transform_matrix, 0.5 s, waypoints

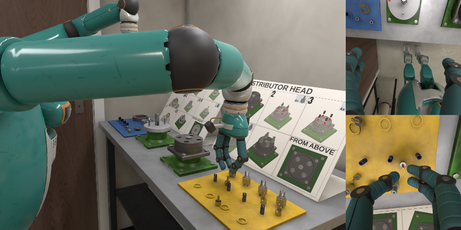R 558 -246 65, 1 2 -100, 5 100 2, 12, tips 0 -15 145, 12 14 146, -12 14 146. L 432 173 275, 0 0 -100, 0 -100 0, 126, tips 0 75 145, 12 -74 147, -12 -74 147. Base. Camera 109 -726 355, 48 85 -23, 87 -49 2
right matrix: -0.999 0.048 0.006 0.558 0.048 0.999 0.018 -0.246 -0.005 0.018 -1.000 0.065; gripper: 0.012; thumb: 0.000 -0.015 0.145; index: 0.012 0.014 0.146; middle: -0.012 0.014 0.146
left matrix: 1.000 0.002 0.000 0.432 0.002 -1.000 0.003 0.173 0.000 -0.003 -1.000 0.275; gripper: 0.126; thumb: 0.000 0.075 0.145; index: 0.012 -0.074 0.147; middle: -0.012 -0.074 0.147
base: 0.000 0.000 0.000

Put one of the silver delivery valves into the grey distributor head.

right matrix: -0.999 -0.043 0.004 0.559 -0.043 0.999 0.019 -0.246 -0.005 0.018 -1.000 0.042
